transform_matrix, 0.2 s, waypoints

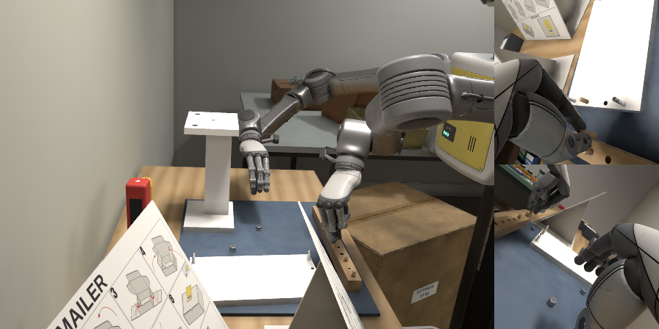R 611 -110 95, 1 48 -88, -1 88 48, 98, tips 9 -6 134, 25 109 135, 7 108 136, -11 109 131. L 475 151 95, -18 16 -97, -70 -71 1, 0, tips 17 -40 134, 18 -60 135, 7 -48 70, -11 -45 62. Base. Camera 805 1023 590, -13 -93 -35, -99 12 6
right matrix: -1.000 -0.013 0.012 0.611 -0.006 0.879 0.476 -0.110 -0.016 0.476 -0.879 0.095; gripper: 0.098; thumb: 0.009 -0.006 0.134; index: 0.025 0.109 0.135; middle: 0.007 0.108 0.136; ring: -0.011 0.109 0.131
left matrix: 0.687 -0.704 -0.177 0.475 -0.686 -0.710 0.161 0.151 -0.239 0.011 -0.971 0.095; gripper: 0.000; thumb: 0.017 -0.040 0.134; index: 0.018 -0.060 0.135; middle: 0.007 -0.048 0.070; ring: -0.011 -0.045 0.062
base: 0.000 0.000 0.000

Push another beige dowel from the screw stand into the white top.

right matrix: -1.000 -0.013 0.012 0.611 -0.006 0.880 0.476 -0.109 -0.016 0.476 -0.879 0.095; thumb: 0.009 -0.007 0.134
left matrix: 0.688 -0.704 -0.174 0.512 -0.685 -0.710 0.164 0.170 -0.239 0.007 -0.971 0.085; thumb: 0.017 -0.046 0.132; index: 0.019 -0.053 0.133
